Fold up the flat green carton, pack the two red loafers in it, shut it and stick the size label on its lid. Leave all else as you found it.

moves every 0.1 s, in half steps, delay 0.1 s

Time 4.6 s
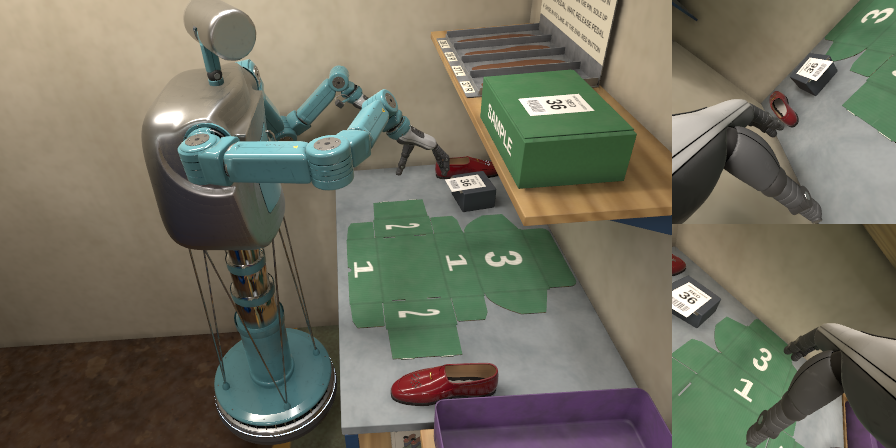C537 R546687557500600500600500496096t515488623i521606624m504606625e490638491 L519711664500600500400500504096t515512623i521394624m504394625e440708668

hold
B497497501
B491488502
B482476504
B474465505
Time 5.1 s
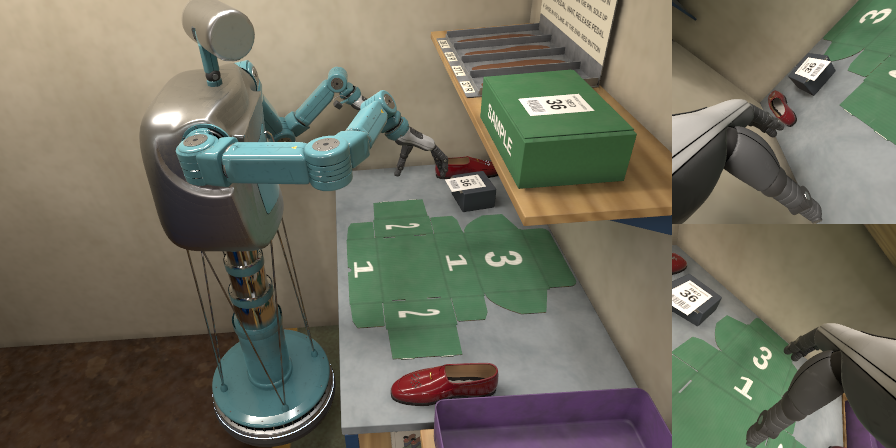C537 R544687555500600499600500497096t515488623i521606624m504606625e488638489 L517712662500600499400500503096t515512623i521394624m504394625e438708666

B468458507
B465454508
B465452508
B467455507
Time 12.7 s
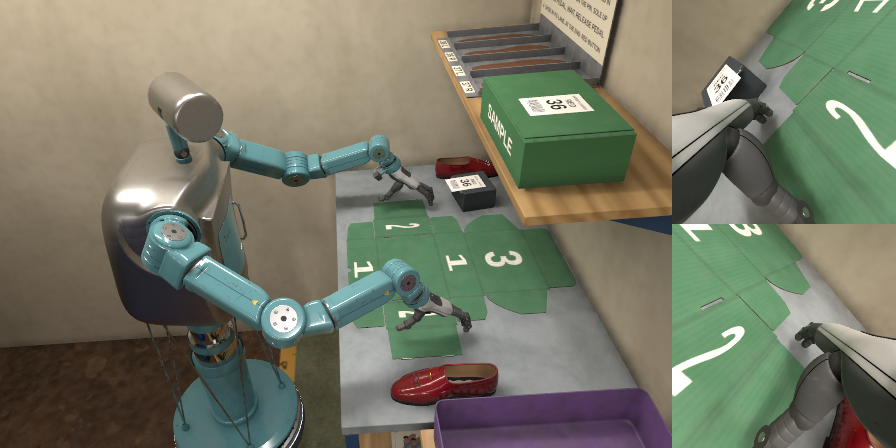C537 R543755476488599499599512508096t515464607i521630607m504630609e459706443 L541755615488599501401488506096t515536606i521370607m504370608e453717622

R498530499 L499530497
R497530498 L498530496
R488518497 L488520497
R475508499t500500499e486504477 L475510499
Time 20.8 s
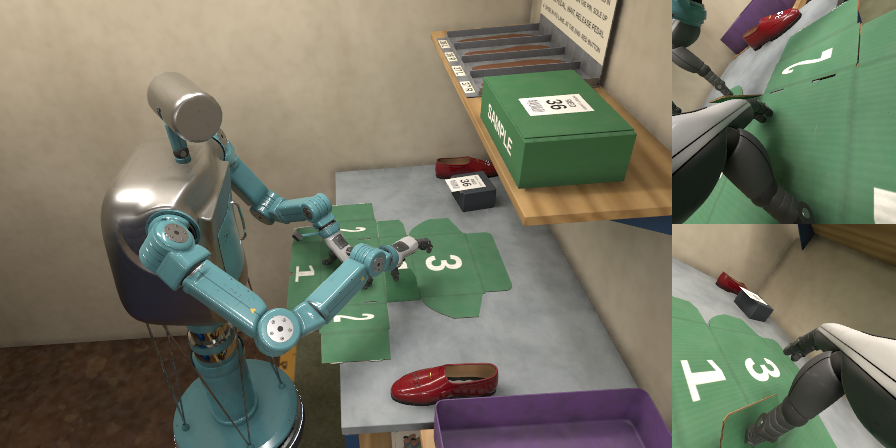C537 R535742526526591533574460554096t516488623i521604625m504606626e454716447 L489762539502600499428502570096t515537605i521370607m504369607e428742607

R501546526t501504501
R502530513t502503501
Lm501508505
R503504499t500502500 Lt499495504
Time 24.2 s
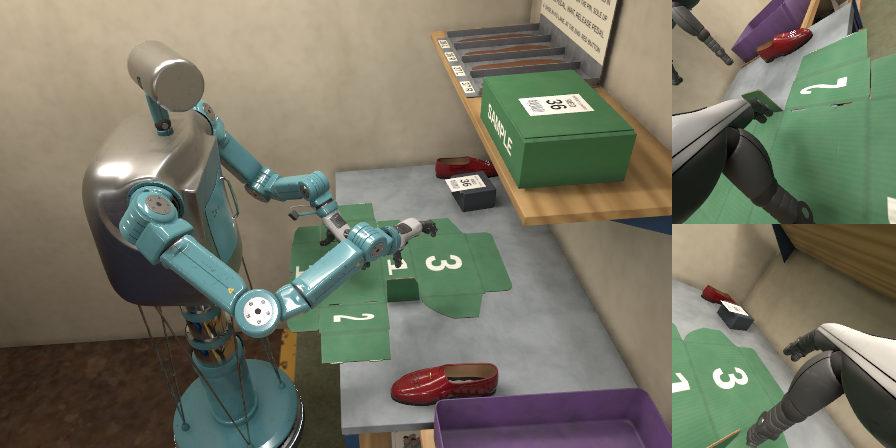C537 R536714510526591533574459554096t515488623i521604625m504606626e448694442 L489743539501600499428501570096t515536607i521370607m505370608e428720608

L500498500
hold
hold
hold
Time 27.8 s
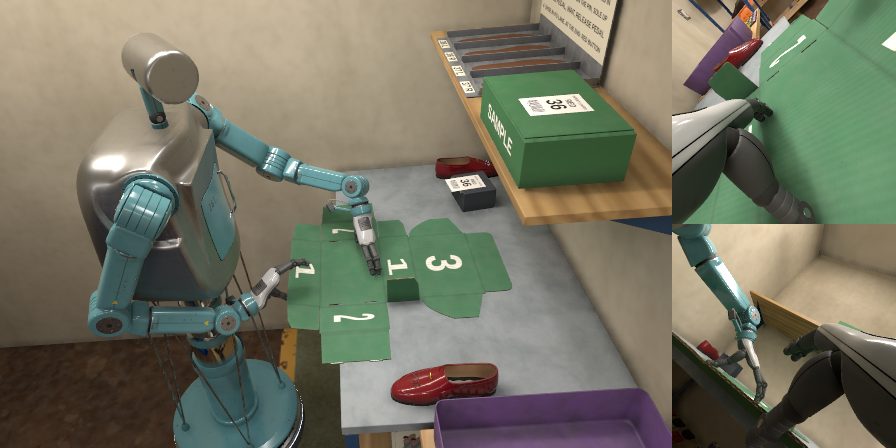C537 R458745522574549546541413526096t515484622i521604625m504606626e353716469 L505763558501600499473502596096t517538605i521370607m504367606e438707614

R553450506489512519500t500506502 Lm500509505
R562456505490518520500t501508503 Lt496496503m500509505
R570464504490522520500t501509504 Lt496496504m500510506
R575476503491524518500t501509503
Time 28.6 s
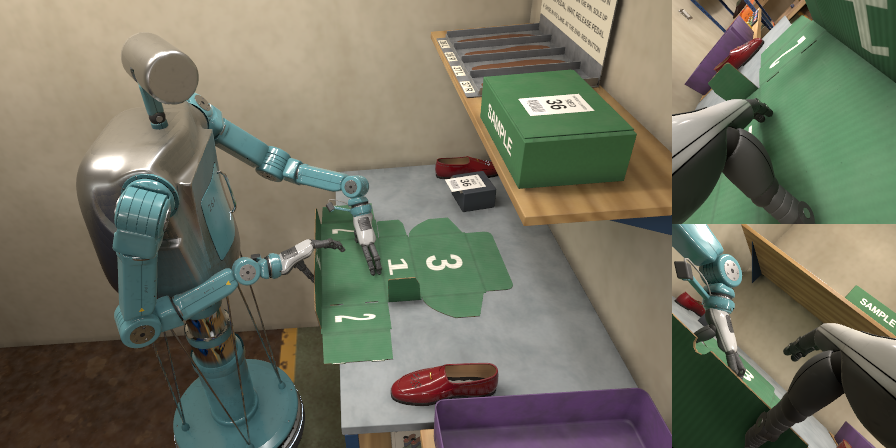C537 R480733522568570521567429521096t515486622i521604625m504606626e370723469 L505763558501600498473502596096t516537605i521370607m503367607e438707614

R563524500497516510500t500509503e553510532 Lm501513507
R551524500498512508500e544508519 Lt496494505m501513507
R539520500500508504500t500509503e535506512 Lt495494505i500500499m502514507
R524514498499504502500e522504502
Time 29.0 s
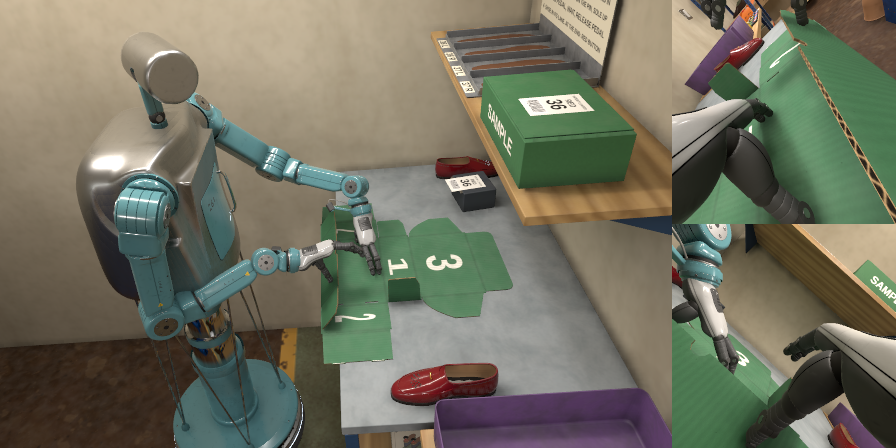C537 R491737522564576512575435514096t515488623i521604625m504606626e381726475 L505763558502600498472502596096t516537605i521370607m503367607e438707614

R512506500e512502491 Lm502515507
R496496500498498503500e511500474
R481490500497496510500e515498455 Lt495494505m502516507
R456484504497494517500t499504501e516496438
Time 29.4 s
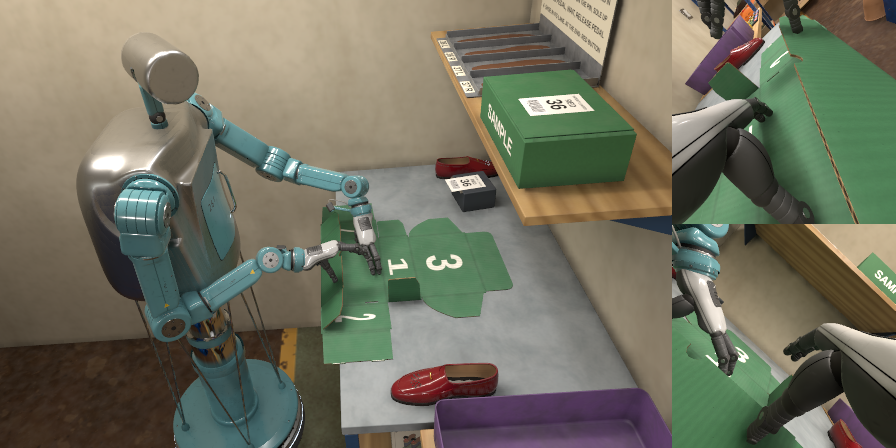C537 R493737521562578511576437513096t516491624i521604625m504606626e384726473 L505763558501600498472502596096t516537605i521370606m504367607e438707614

R434482505496492523500e503494444 Lm501517507
R419494503496492523500t500501500e477494465 Lt494494505
R422508502495496520500t500499500e457494486 Li500500501m501516508
R451512501t500498499
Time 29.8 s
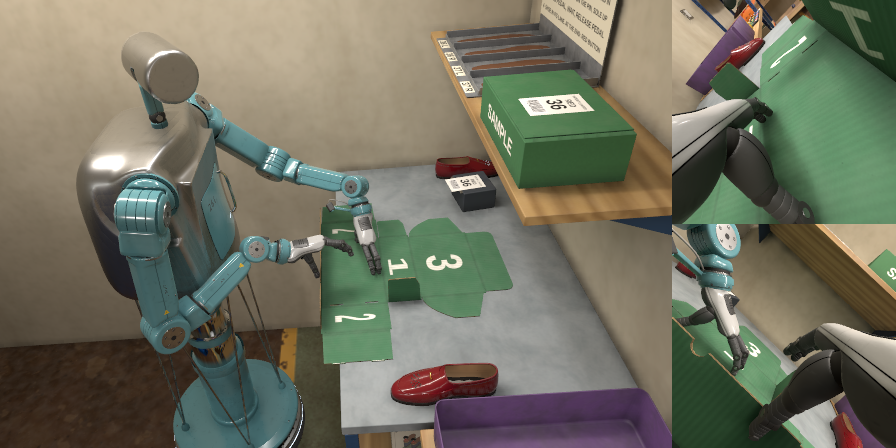C537 R477734522549586511584450519096t515493624i521604625m504606626e382725462 L505763558502600498472502596096t516537605i521370606m504370607e438707614

R483506501t500495499
Lt494493505
Rt500496499
hold
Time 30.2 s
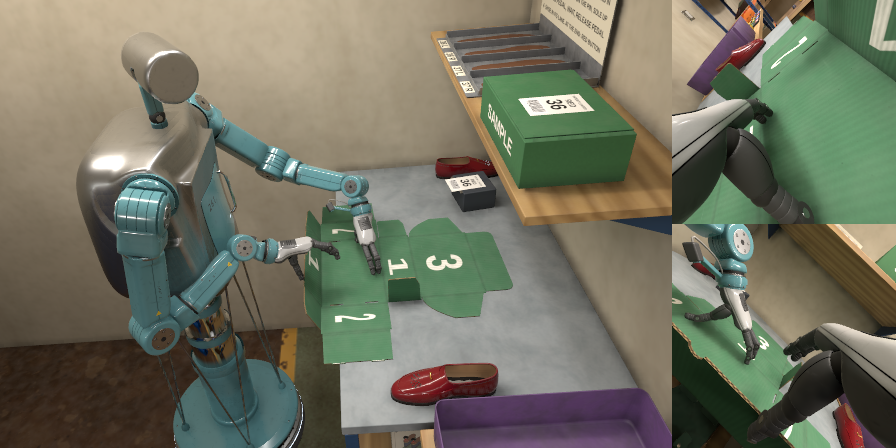C537 R472735522546588510586452519096t515490624i521604625m504606626e380725462 L505762558502600497472503596096t515537605i521370607m504371608e438707614

Lm501513508
hold
R507502500
R509504501 Lt495493506
Lm501512506
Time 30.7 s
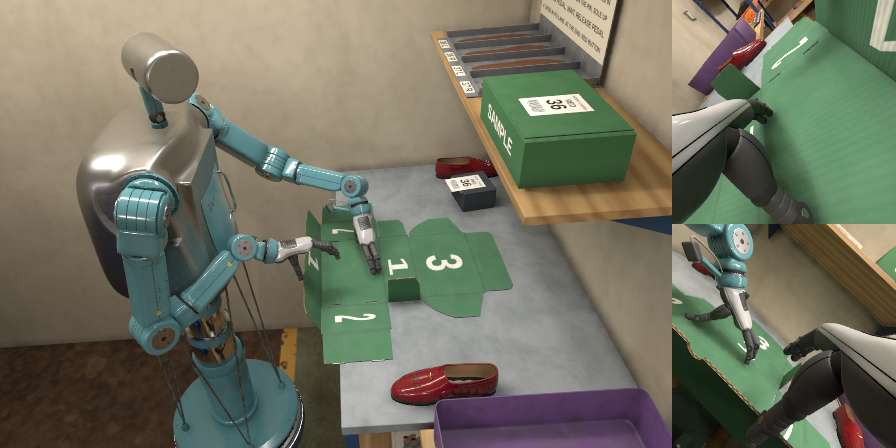C537 R472735522546588510586452519096t515488623i521604625m504606626e380725462 L505762558502600497472504596096t515537605i521370607m504371609e438707614

R504502500
hold
hold
R496520472505494503500 Lm501511506
R488536442508490502500
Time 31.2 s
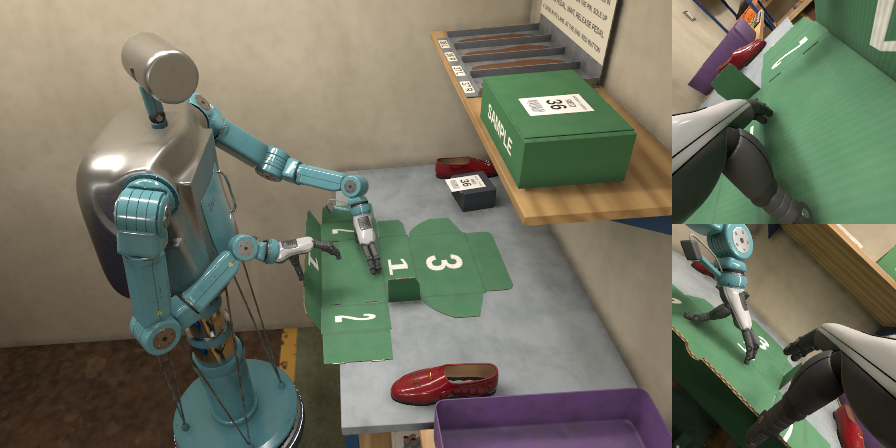C537 R473735522546588510586452519096t515488623i521604625m504606626e380725463 L505762558502600497472503596096t515537605i521370607m504371609e438707614

R487544420506498501500 Lm501511505
R492544416503512499500
R496536416498524499500 Lm501510505
R499520420494530499500
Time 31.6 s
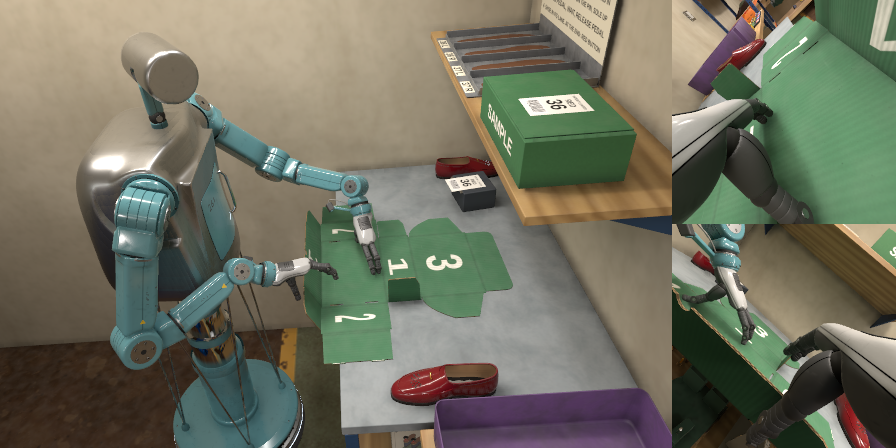C537 R470744506546588513586452516096t515488623i521604625m504606626e370718448 L505762558502600497472503596096t515537605i521370607m504371609e438707614

R509498433493528496500e472496511
R524480452496520495500e499502506
R544472473498512496500e533512503 Lm501510505
R560470494 Lm500509505
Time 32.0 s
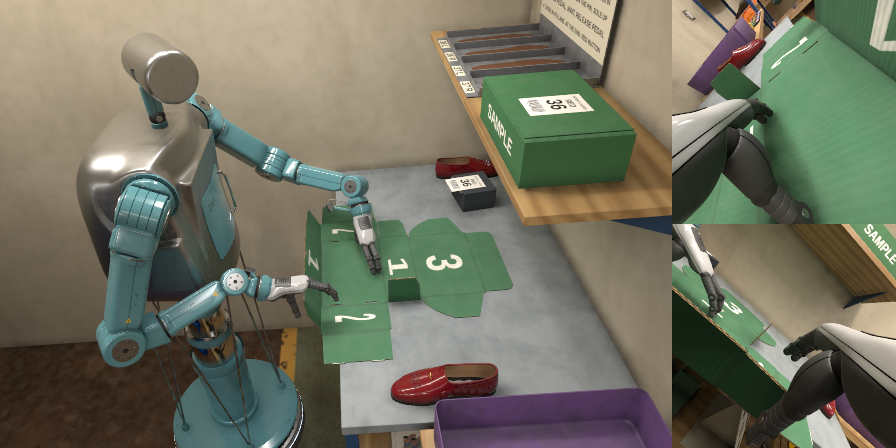C537 R471743493550587503587450504096t515488623i521604625m504606626e366718450 L505762558502600497472503596096t515537605i521370607m504370609e438707614

R567472509
R567472521
R559474533
R552478545 Lt495493506
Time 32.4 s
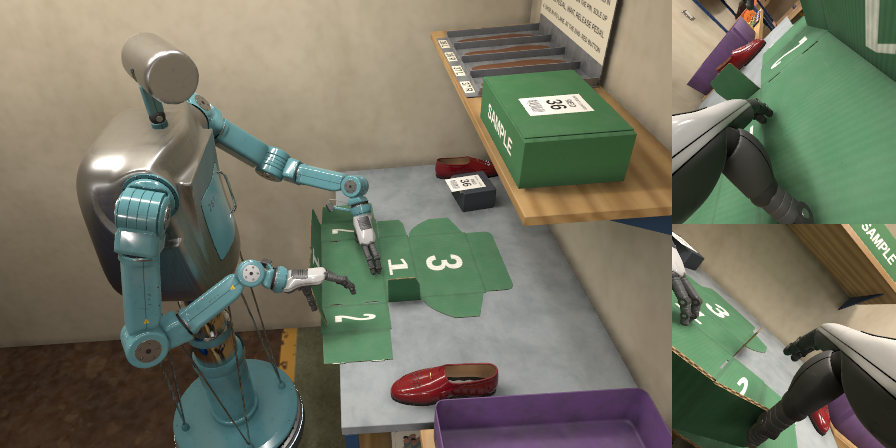C537 R485736495550586501586450502096t515487623i521604625m504606626e383723454 L505762558502600497472503596096t515537605i521370607m504370608e438707614

R542482555t501502501
R528486566e543512553 Lm501508505
R507492570t503503501e534506537
R491498569e530502520
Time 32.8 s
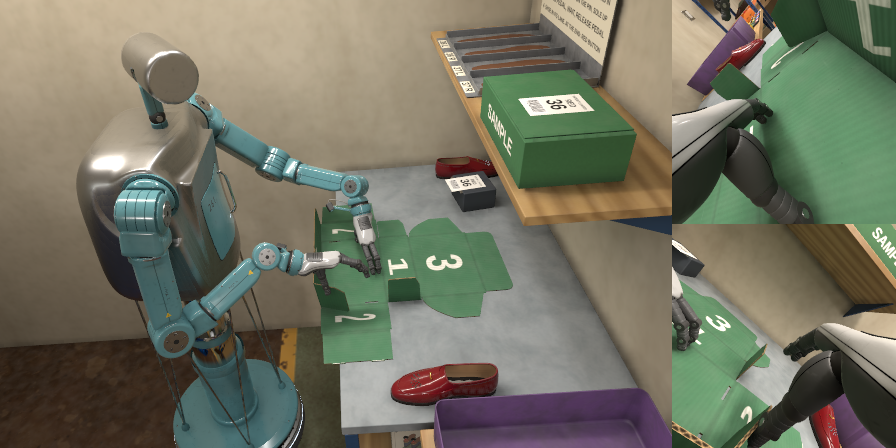C537 R492733507550586501586450502096t513487623i521604625m504606626e393726463 L505762558502600498472503596096t515537605i521370607m504370608e438707614

R477506563t503502501e521500508
R466514557t503501501e511500502
R460522548t503500500e500500500
R459524538t503499500e498500496
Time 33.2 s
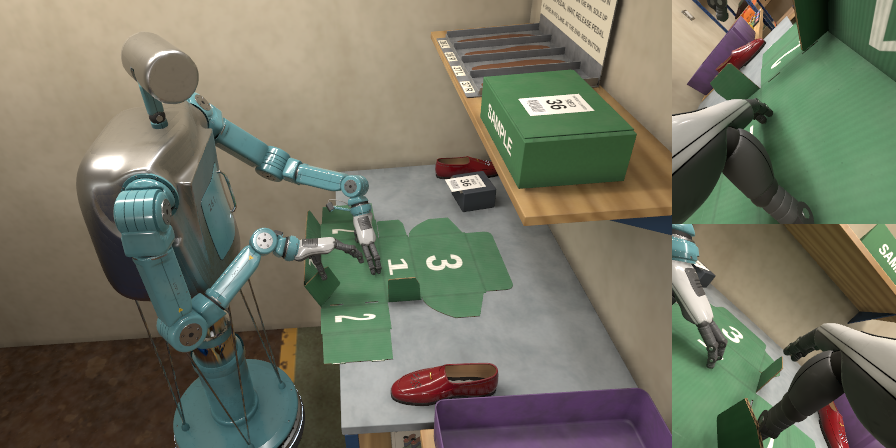C537 R486734519551586501586449502096t515490624i521604625m504606626e395726464 L505762558502600498472503596096t515537605i521370607m504370608e438707614

R466524526e493500496 Lt495492506
R476520516t502497499 Lm500507505
R488514509t501497499 Lm500507504
Rt500497499
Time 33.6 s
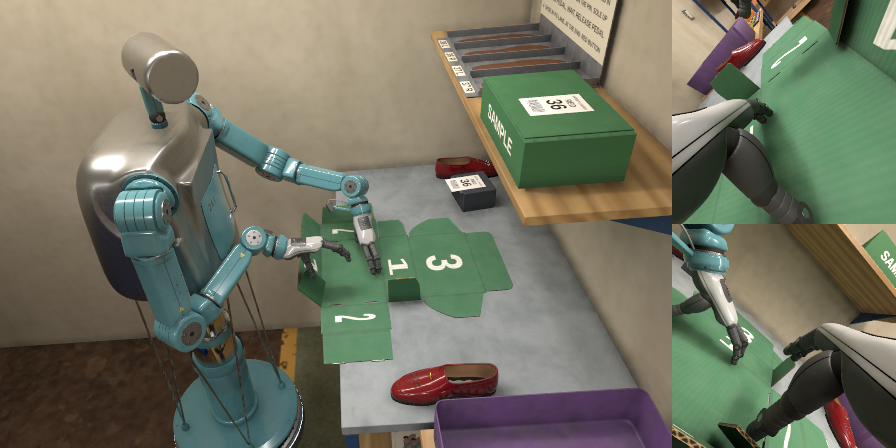C537 R479738524551586501586449502096t517490624i521604625m504606626e393726464 L505762558502600498472503596096t515537605i521370607m504370608e438707614

hold
Rt499498499
hold
hold
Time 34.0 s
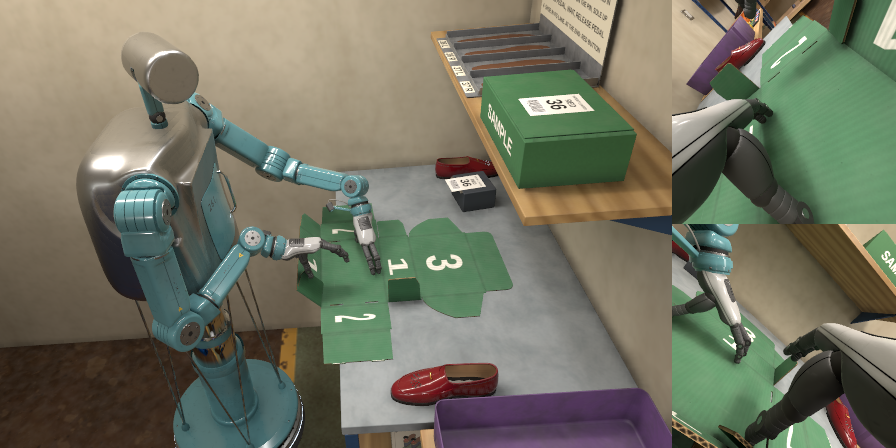C537 R479738525550586501586450502096t517488623i521604625m504606626e393726464 L505762558502600498472503596096t515537605i521370607m504370608e438707614

R507498497
R514494492t499499500
R537484478t499499499e516500496
R556474461e529496487 Lm501507505
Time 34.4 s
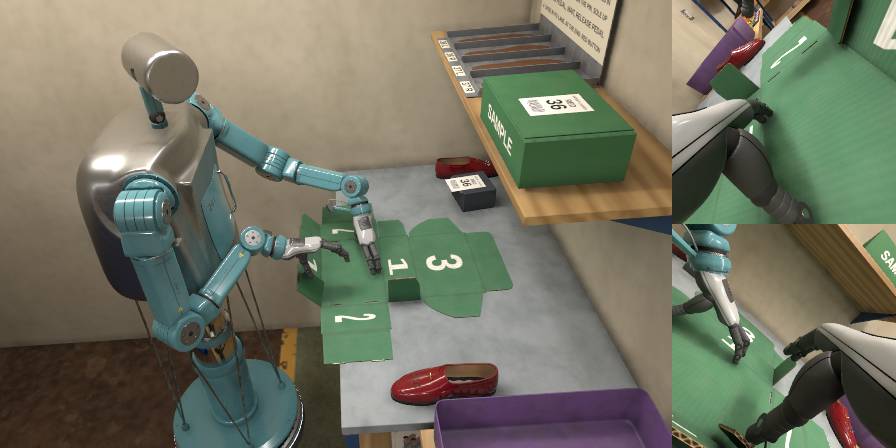C537 R480737523550586501586450502096t516487623i521604625m504606626e395726463 L505762558502600498472503596096t515537605i521370607m504370608e438707614

R560474442t499500499
R554482429t500500501 Lm501506505
R536496419t500501501
R522504420
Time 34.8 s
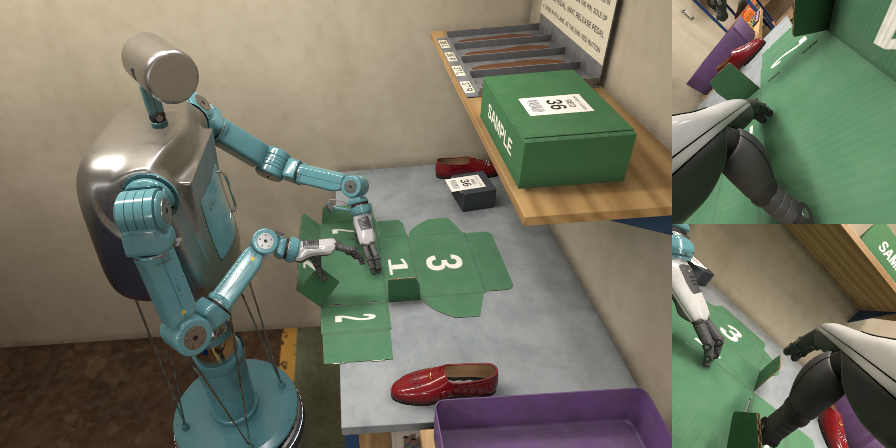C537 R490732513550586501586450502096t515487622i521604625m504606626e400724458 L505762558502600498472503596096t515537605i521370607m504370608e438707614

R510506448
R505504480
hold
hold
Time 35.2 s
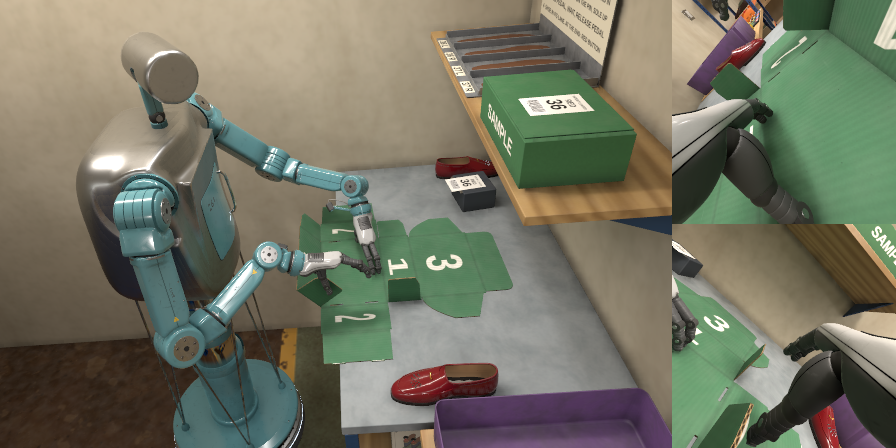C537 R492733502550586501586450502096t515488623i521604625m504606626e398721448 L505762558502600498472503596096t515537605i521370607m504370608e438707614

hold
Lm500506504
hold
hold
R499500474509490501500
